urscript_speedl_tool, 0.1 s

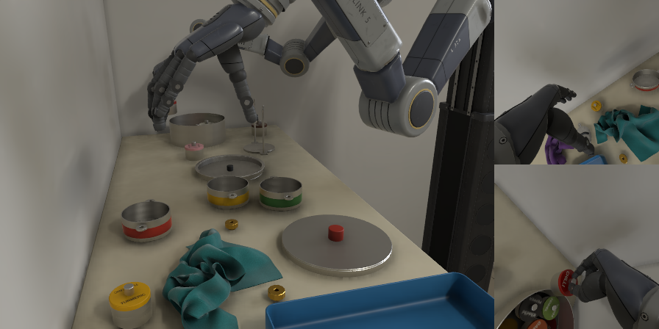R -265 234 1326, -10 97 22, -96 -4 -27, 2, tips 15 34 124, 17 58 126, 7 45 64, -10 42 58, -22 41 52. L -55 118 518, -3 100 0, 98 3 21, 96, tips 15 12 123, 21 -106 124, 4 -106 125, -13 -107 122, -28 -104 102. Base. Camera 404, -1 34 94, 100 3 0

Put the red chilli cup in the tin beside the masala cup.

speedl(in_tool([-0.167, -0.141, 0.037, -0.04, 0.01, -0.15]), a=5) # right
rq_move(255) # right
set_thumb([0.000, 0.000, 0.000]) # right
set_index([0.000, 0.000, 0.000]) # right
set_middle([0.000, 0.000, 0.000]) # right
set_ring([0.000, 0.000, 0.000]) # right
set_little([0.000, 0.000, 0.000]) # right
speedl(in_tool([0.000, 0.000, 0.000, 0.00, 0.00, 0.00]), a=5) # left
rq_move(0) # left
set_thumb([0.000, 0.000, 0.000]) # left
set_index([0.000, 0.000, 0.000]) # left
set_middle([0.000, 0.000, 0.000]) # left
set_ring([0.000, 0.000, 0.000]) # left
set_little([0.000, 0.000, 0.000]) # left
set_base([0.000, 0.000, 0.00])
